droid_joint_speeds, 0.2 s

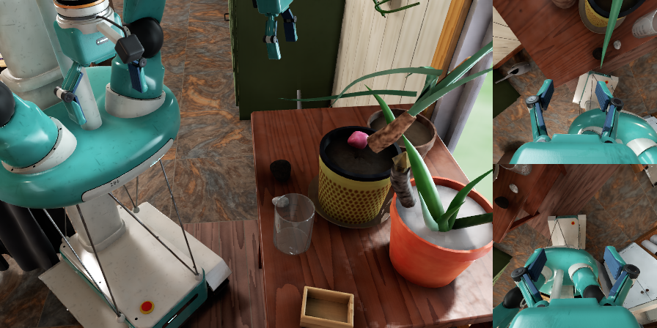R joints -28 15 87 -17 88 30, 419 -115 374, 0 0 -100, 0 -100 0, 96. L joints 0 -1 109 -29 64 20, 413 320 304, 17 10 -98, 20 -98 -7, 73. Torso joints 499. Camera 910 -362 711, -50 55 -67, 75 66 -2

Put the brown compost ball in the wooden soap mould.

[0.01, -0.03, 0.03, 0.00, -0.01, -0.01, 0.00, -0.31, 0.04, 0.90, -0.81, -0.92, 1.60, 0.24, 0.000]
